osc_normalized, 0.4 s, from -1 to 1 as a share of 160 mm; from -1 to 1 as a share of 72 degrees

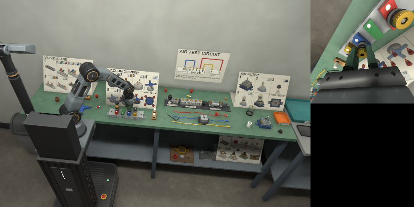R 325 -333 102, 0 -1 -100, 60 80 0, 24. Base. Camera -922 -566 1323, 73 2 -68, 8 -100 5

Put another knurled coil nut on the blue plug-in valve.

[0.000, 0.000, 0.000, 0.000, 0.000, 0.000, 0.17, 0.000, 0.000, 0.000]
